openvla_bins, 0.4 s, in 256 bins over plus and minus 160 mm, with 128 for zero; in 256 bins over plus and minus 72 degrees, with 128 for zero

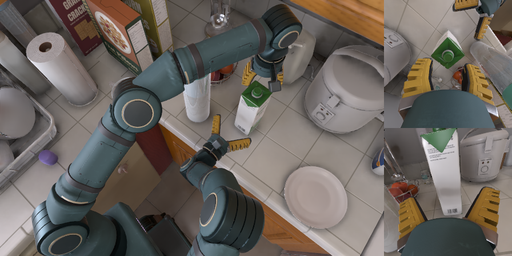R 139 0 853, 68 -68 26, 73 61 -31, 87. L 192 -130 720, 5 40 91, -99 -11 10, 54. Camera 1845, -5 -40 -91

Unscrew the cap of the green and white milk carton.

143 114 136 128 128 128 254 128 128 128 128 128 128 153
